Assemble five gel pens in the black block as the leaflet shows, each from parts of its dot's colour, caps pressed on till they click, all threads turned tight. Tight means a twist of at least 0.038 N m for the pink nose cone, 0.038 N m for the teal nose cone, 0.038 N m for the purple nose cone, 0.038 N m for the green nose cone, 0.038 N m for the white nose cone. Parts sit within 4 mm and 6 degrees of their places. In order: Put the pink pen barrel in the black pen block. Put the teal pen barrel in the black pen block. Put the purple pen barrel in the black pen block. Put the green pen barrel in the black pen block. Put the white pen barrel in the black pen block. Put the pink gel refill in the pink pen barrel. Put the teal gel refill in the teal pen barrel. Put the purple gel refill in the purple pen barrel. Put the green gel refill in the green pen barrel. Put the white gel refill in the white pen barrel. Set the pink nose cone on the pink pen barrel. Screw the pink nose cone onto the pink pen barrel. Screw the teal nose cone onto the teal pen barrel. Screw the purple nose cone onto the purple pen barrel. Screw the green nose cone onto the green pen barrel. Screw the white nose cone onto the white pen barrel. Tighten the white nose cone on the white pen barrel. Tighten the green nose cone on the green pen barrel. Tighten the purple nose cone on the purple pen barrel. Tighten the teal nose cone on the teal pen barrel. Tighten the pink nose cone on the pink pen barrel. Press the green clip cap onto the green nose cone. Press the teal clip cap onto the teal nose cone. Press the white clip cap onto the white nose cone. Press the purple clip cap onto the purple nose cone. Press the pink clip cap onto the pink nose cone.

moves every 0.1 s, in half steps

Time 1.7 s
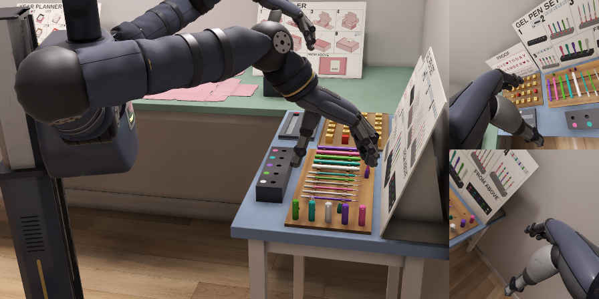C523 R541596463500600500600500509096t515488623i521606624m504606625r487607622l472604602e447548419 L537580591500600500400500491096t515512623i521394624m504394625r487393622l472396602e482558659

hold
Lm500502500
Li498500500m500519499r500511501l500502501
Li496500500m500544485r500542494l502524507
Li495500500m501555462r502564467l506554496
Lm502542456r503552448l507562468
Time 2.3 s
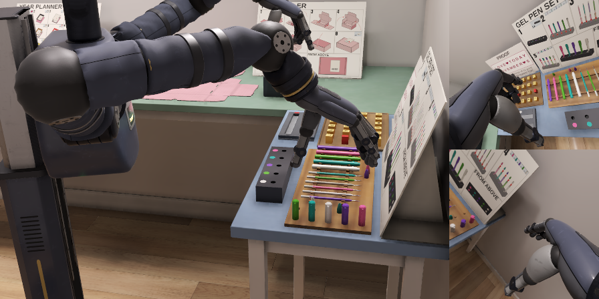C523 R541596463500600500600500509096t515488623i521606624m504606625r487607622l472604602e447548419 L537580591500600500400500491076t515512623i517395624m505447600r488449603l476436606e482558659

Li498500500m502518468r502523455l504538454
Lr501503476l502512463
Lm501501494l500499484
Lm500500496r500500497
Rm500498500 Lr500500498l500500498
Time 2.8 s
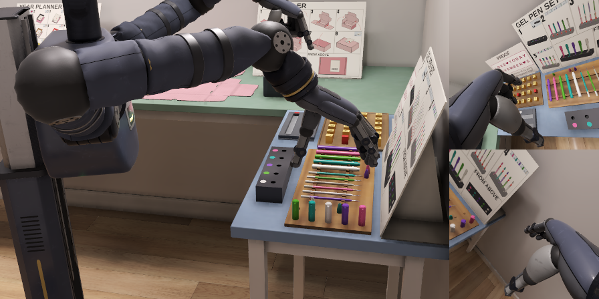C523 R541596463500600500600500509096t515488623i521606624m504606625r487607622l472604602e447548419 L537580591500600500400500491072t515512623i516395624m506456575r490460567l478461561e482558659

Ri498500500m500481499r500489501l500498501
Ri496500500m500456485r500458494l502476507 Ll501500499
Ri495500500m502444462r502436467l506446496
Rm502458456r503448447l507439468
Ri498500500m502482468r502476456l504462454
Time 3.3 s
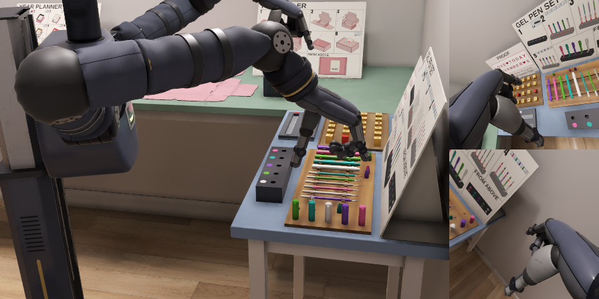C523 R541596463500600500600500509073t515488623i516605624m505548592r489543591l477551598e447548419 L537580591500600500400500491072t515512623i516395624m506456575r490460566l479461560e482558659

Rl502488463
Rm500499494l500500483
Rm500500496r500501495l501500494
Rr500501496 B500500498
B500500491
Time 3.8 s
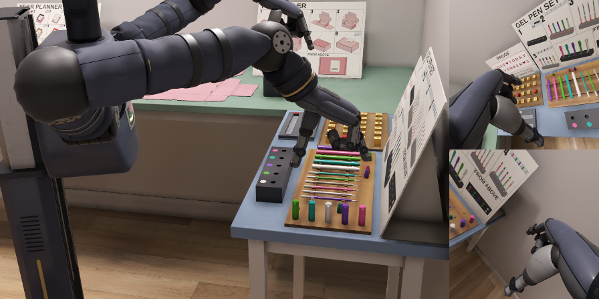C523 R540596462500600500600500509072t515488623i516605624m506544575r490540567l479539560e447548419 L537580591500600500400500491072t515512623i516395624m506456575r490460566l479461560e482558659

B500500481
B500500472
R499500496 B500500464
B500500456
L499500498 B500500449
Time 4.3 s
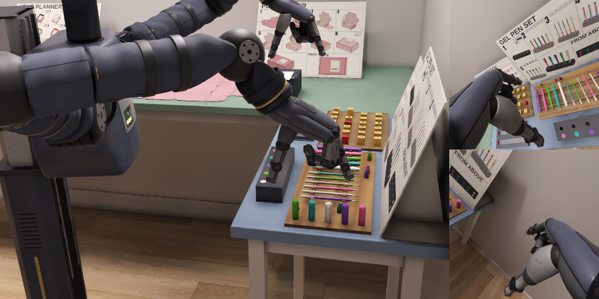C523 R528596446500600500600500496072t515488623i516605624m506544575r490540567l479539559e432548416 L541580574500600500400500504072t515512623i516395624m506456575r490460566l479461560e495558651

R497500499 B500500442
L499500498 B500500436
B500500431
L499498498 B500500427
B500500424
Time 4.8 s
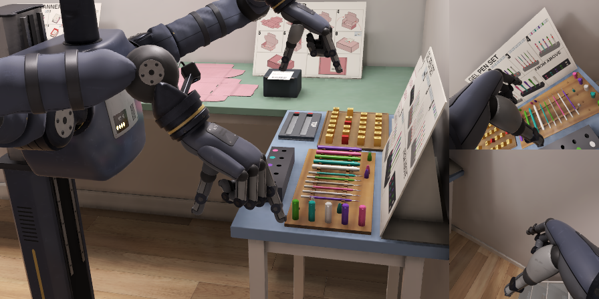C523 R498596420500600500595500470072t515488623i516605624m506544575r490540567l479539559e398549415 L544580539500600500405500530072t515512623i516395624m506456575r490460566l479461560e518558627

B500500421
B500500419
B500500419
B500500420
B500500422
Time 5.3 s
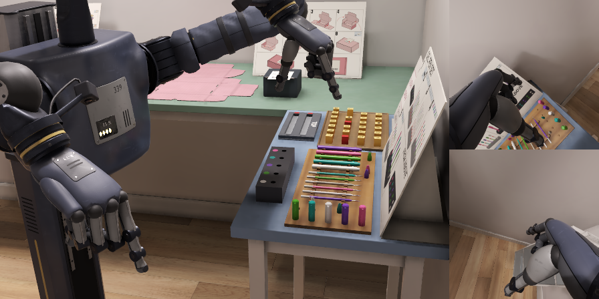C523 R459596401500600500584500445072t515488623i516605624m506544575r490540567l479539559e359549426 L537580504500600500416500555072t515512623i516395624m506456575r490460566l479461560e537558591

B500500425
B500500429
B500500433
B500500438
B500500445
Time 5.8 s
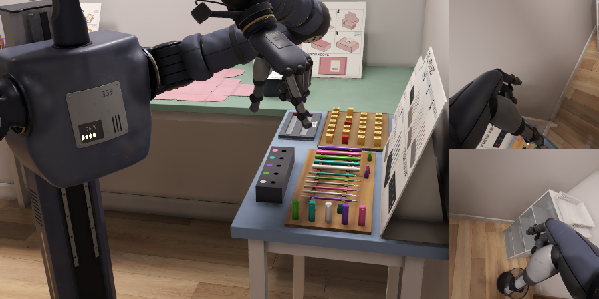C523 R415596394500600500564500423072t515488623i516605624m506544575r490540567l479539559e329549445 L519580470500600500436500577072t515512623i516395624m506456575r490460566l479461560e544558557

B500500453
B500500460
B500500468
R503500501 L503500501 B500500477
B500500486
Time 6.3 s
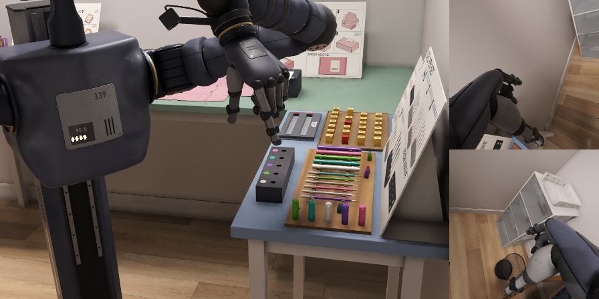C523 R396596395500600500554500416072t515488623i516605624m506544575r490540567l479539559e315549458 L508580457500600500446500584072t515512623i516395624m506456575r490460566l479461560e544558538

R504498501 L503500503 B499500494
B491500499
B476500501
B461500500
B454500500
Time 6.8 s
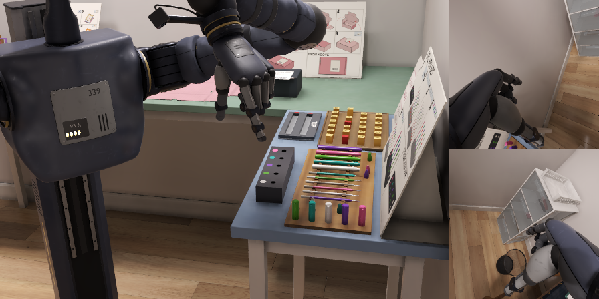C523 R390597405500600500554500416072t515488623i516605624m506544575r490540567l479539559e309548467 L502580467500600501446499584072t515512623i516394624m506456575r490460566l479461560e539558545

B454500500
B462500500
B476500500
L506506492 B491500501
B500500505
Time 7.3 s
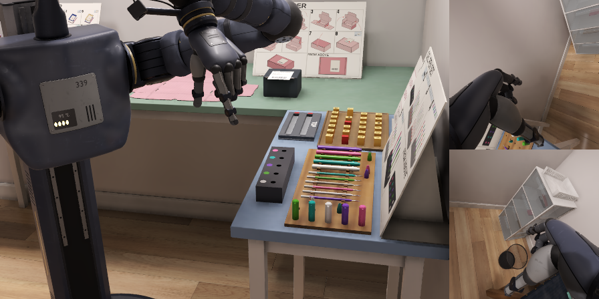C523 R382596418500600500554500416072t515488623i516605624m506544575r490540567l479539559e300548481 L494579480500600500446500584072t515512623i516394624m506456575r490460566l479461560e530558559

B501500512
B500500520
B500500527
R501498502 B500500534
L503500501 B500500540
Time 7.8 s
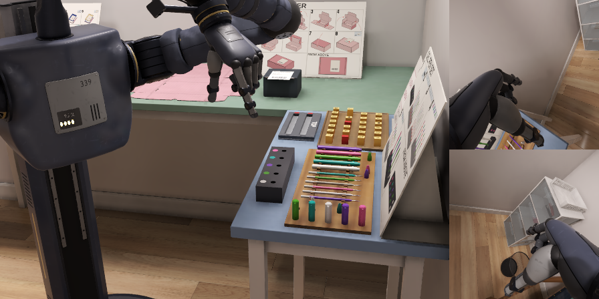C523 R397596416500600500562500421072t515488623i516605624m506544575r490540567l479539559e308548473 L502580489500600500438500579072t515512623i516394624m506456575r490460566l479461560e531558570

B500500546
R503500501 B500500552
R501498504 B500500557
L501500502 B500500562
B500500566
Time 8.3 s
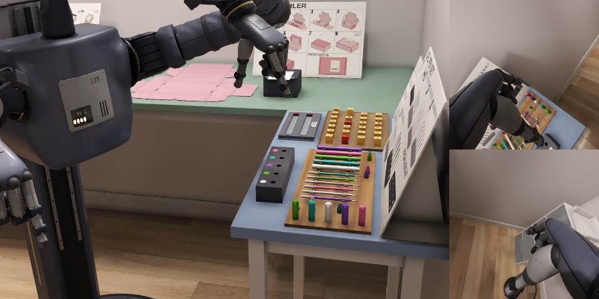C523 R430596419500600500577500436072t515488623i516605624m506544575r490540567l479539559e330548456 L518580513500600500423500564072t515512623i516394624m506456575r490460566l479461560e528558597

B500500571
L501500502 B500500574
R501500502 B500500577
B500500579
B500500581
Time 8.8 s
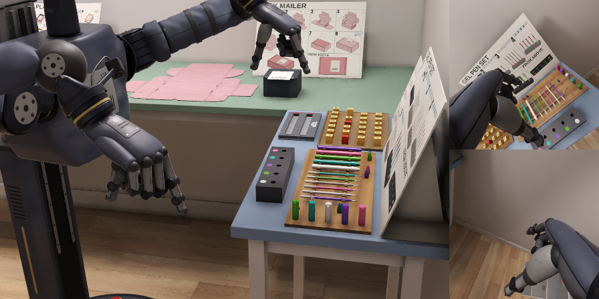C523 R472596435500600500592500461072t515488623i516605624m506544575r490540567l479539559e365548441 L529580550500600500408500538072t515512623i516394624m506456575r490460566l479461560e515558633

B500500582
B500500583
B500500583
B500500582
B500500581
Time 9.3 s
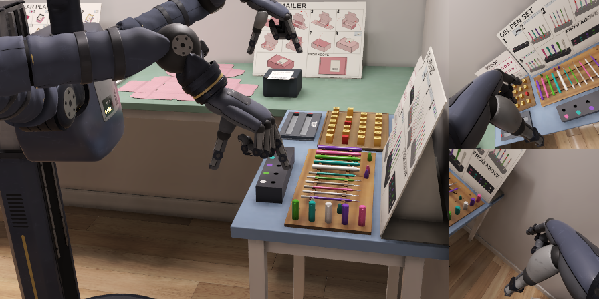C523 R511596464500600500600500492072t515488623i516605624m506544575r490540567l479539559e407548437 L528580592500600500400500508072t515512623i516394624m506456575r490460566l479461560e489558666

B500500579
B500500576
B500500573
B500500569
B500500565
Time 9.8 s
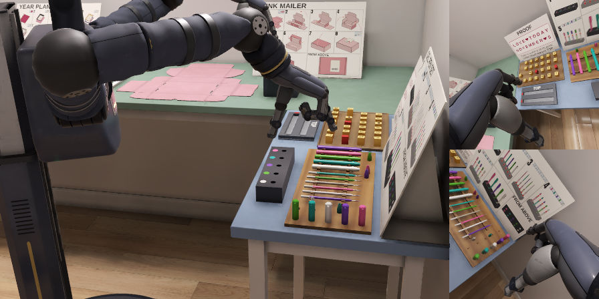C523 R536596500500600500598500520072t515488623i516605624m506544575r490540567l479539559e444548445 L517580627500600500402500480072t515512623i516394624m506456575r490460566l479461560e458558687

B500500560
B500500555
B500500549
R499500498 B500500543
B500500536
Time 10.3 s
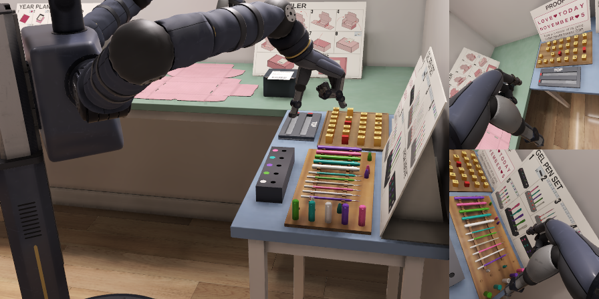C523 R546596527500600500592500539072t515488623i516605624m506544575r490540567l479539559e469548456 L504580648500600500408500461072t515512623i516394624m506456575r490460566l479461560e433558697

L501498497 B500500530
R499498498 B500500523
B500500516
R499500496 L501500497 B500500509
hold
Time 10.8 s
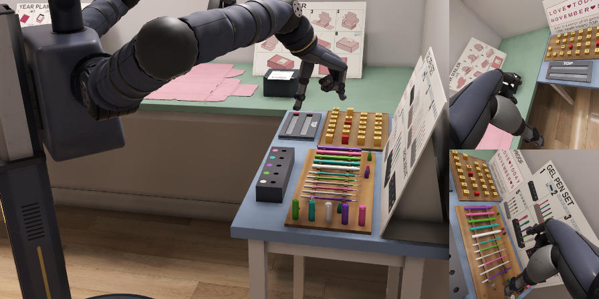C523 R549596537500600500589500545072t515488623i516605624m506544575r490540567l479539559e477548462 L498580655500600500411500455072t515512623i516394624m506456575r490460566l479461560e423558699

hold
hold
hold
hold
R500508500e500508500 L500508500e500508500
R500522500e500522500 L500522500e500522500
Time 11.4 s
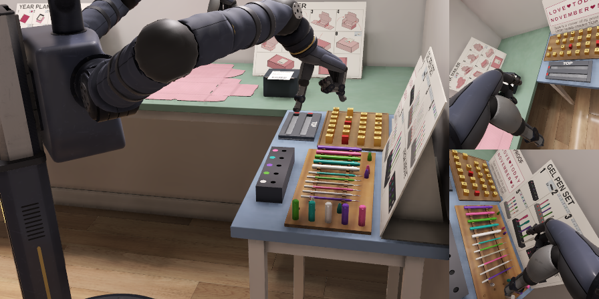C523 R549598536500600500589500545072t515488623i516605624m506544575r490540567l479539559e477549462 L499581655500600500411500455072t515512623i516394624m506456575r490460566l479461560e423559699

R500532500e500532500 L500532500e500532500
R500530500e500532500 L500530500e500532500
R500518500e500520500 L500518500e500520500
hold
hold
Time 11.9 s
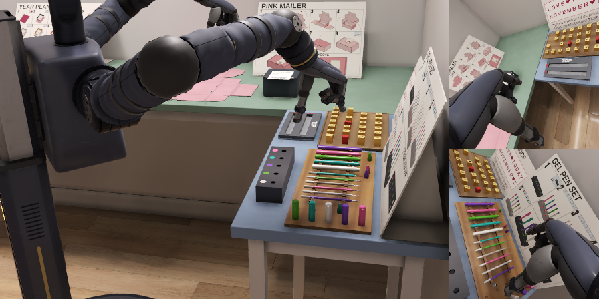C523 R549603536500600500589500545072t515488623i516605624m506544575r490540567l479539559e477555462 L499586655500600500411500455072t515512623i516394624m506456575r490460566l479461560e423565699

hold
L498500501
R501500502
R500500500
R500502494
R500506483503500501500 L500500500
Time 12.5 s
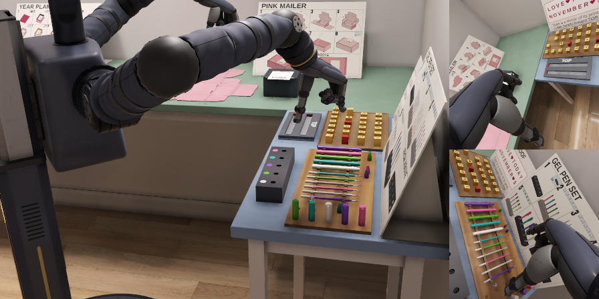C523 R549603536500600500589500545072t515488623i516605624m506544575r490540567l479539559e477556461 L498586655500600500411500455072t515512623i516394624m506456575r490460566l479461560e423565699

R502510474506502504500
R502518468508502506500
R502526470509498507500e499570473
R498532477510494509500e505582477
R497538491510490509500e512588485
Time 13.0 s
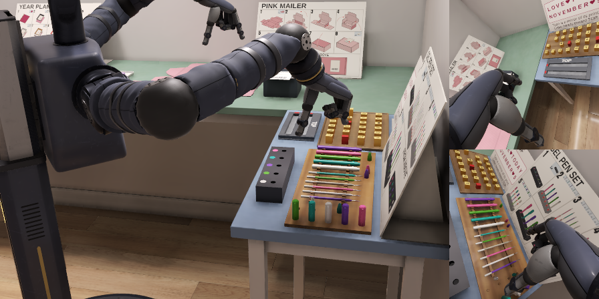C523 R549609529494600508589502546072t515488623i516605624m506544575r490540567l479539559e477572455 L498586655500600500411500455072t515512623i516394624m506456575r490460566l479461560e423565699

R497544510510484509500e524598496
R495544527510478509500e534604507
R491540548510472509500e543594521
R490534563507468508500e547578532
R488524574506466504500e554570545
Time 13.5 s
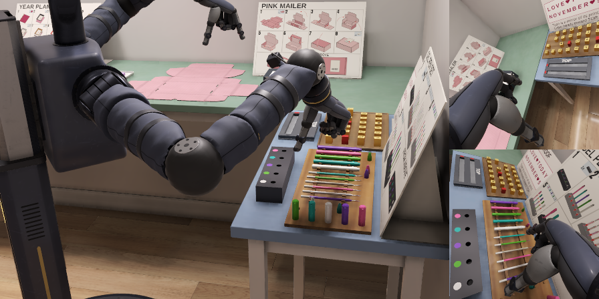C523 R547620538483598514576504565072t515488623i516605624m506544575r490540567l479539559e486597459 L498586655500600500411500455072t515512623i516394624m506456575r490460566l479461560e423565699

R484516577503466501500e553556549
R485510573502466499500e549538549
R485502567501470497500e544524546
R487498553499476498500e535516539
R489498536499484498500e525508529 L500500500
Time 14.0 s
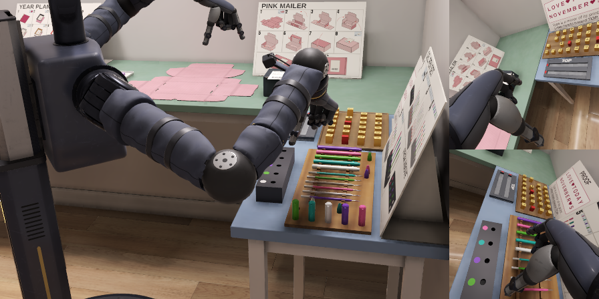C523 R542622557480597509554503584072t515488623i516605624m506544575r490540567l479539559e499607472 L498586655500600500411500455072t515512623i516394624m506456575r490460566l479461560e423565699

R495498521500490500500e514504516
R496498508500496500500
hold
hold
hold
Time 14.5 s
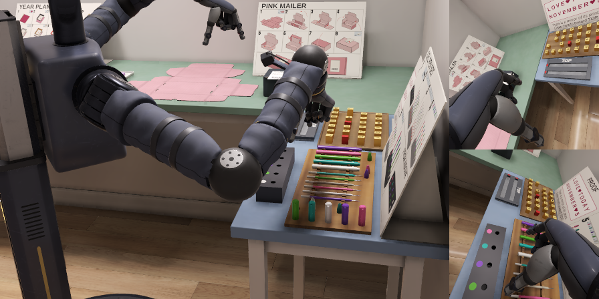C523 R542622560480598508550503587072t515488623i516605624m506544575r490540567l479539559e501608474 L499586655500600500411500455072t515512623i516394624m506456575r490460566l479461560e423565699

R508504504503498501500t500504501i500496501 L502502493505516496500t500496501i500504501
R514506510503494501500t500512501i500489501 L505504483507530491500t500488501i500511501
R524510519503492501500t500511501i500489501 L507506472507536491500t500489501i500511501
R534514526503492501500t500513500i500486500 L511510464509536490500t500487500i500514500
R540518531501494502500t500512500i500487500 L517512456509536490500t500488500i500513500
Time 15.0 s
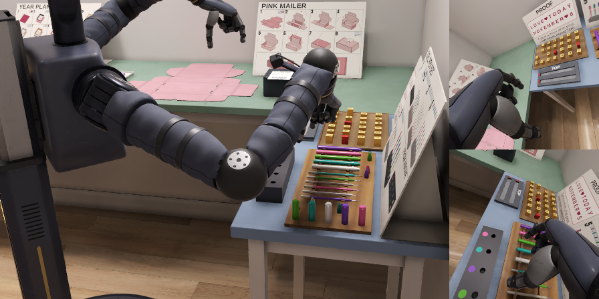C523 R547624564478597509545502589052t515500624i516592625m506544575r490540567l479539559e505611480 L500588649507600506403508479053t515500624i516408625m506456575r490460566l479461560e423568700

R543518532501494502500t500513500i500487500 L517512452507536491500t500487500i500513500
R545520533503492501500t500514500i500487500 L516512450507536489500t500486500i500513500
R544520536503492501500t500512500i500488500 L515512452509536489500t500488500i500512500e513508495
R542522534503494501500t500510500i500488500 L516512454509534490500t500490500i500512500
R543522532503494501500t500509500i500489500 L517512452507534491500t500491500i500511500
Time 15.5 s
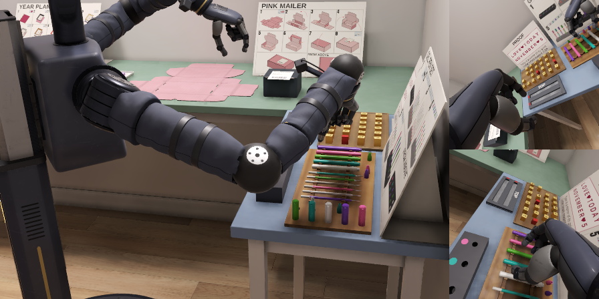C523 R557629572475596509539502592025t515518624i516574625m506544575r490540567l479539559e512614494 L505591637518598510402517511026t515482624i516426625m506456575r490460566l479461560e428570698

R543524532503494501500t500509500i500490500 L516512450507536489500t500491500i500504500
R543526532502492499500t500510500i499496500 L517512452509536489500t500492500i500504500
R541528532500492500500t500504500i500497500 L516512454509536490500t500496500i500503500
R538528529501494502500t500504500 L516512454507536491500t500498499
R529528524503494501500t500506498i501492498m500500499r500500499 L517512452507536489500t501487496i501513496m500500498r500500498l500500498
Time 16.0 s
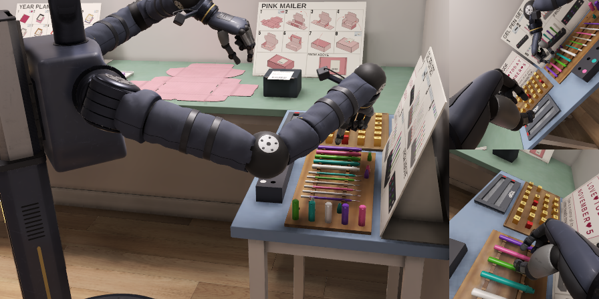C523 R570637582472596509532501595009t515530625i516563625m506544575r490540567l479539559e517614510 L511594623531595510415523548010t515471624i516436625m506456575r490460566l479461560e434575696

R522526516503494501500t500502500i500499500 L517512452507536489500t500496499i500504499m500500499r500500499l500500499
R513520508503494501500t500506498i500493498 L517512452509536490500t500489497i501510497m500500497r500500498l500500498e523508486
R508512504502494499500t500497501i499503501 L516512454509536490500t499507502i499493502m500500501r500500501l500500501
R503506501500496500500t500498501 L512510460507536491500t499506502
Rm500500501 L510510469507534491500
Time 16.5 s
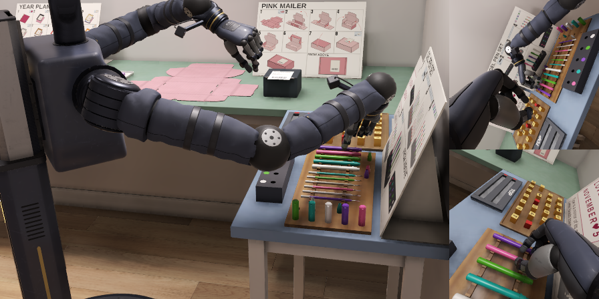C523 R573642584470595509527500596004t515532624i516560625m506544574r490540566l479539559e518614516 L516597610542591505439524576005t515467624i516439625m506456574r490460566l479461559e440578692

R499500503 L508506480509534489500t500503501
L503504490507534489500
L501500496504522494500
hold
hold
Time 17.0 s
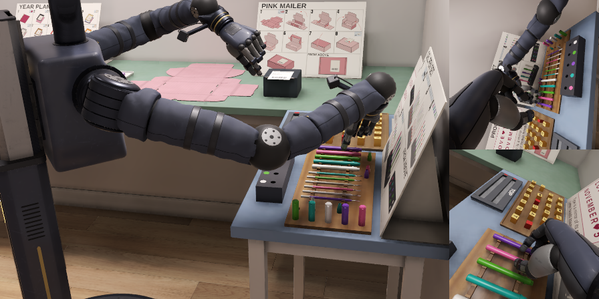C523 R573642584470595509527500596006t515531625i515561625m506544575r490540566l479539559e518614516 L518598607549587499460523588009t515470624i515437625m506456574r490460566l479461560e441581691

R501500497 L499500498
hold
R499500498
R497508497
R497516497
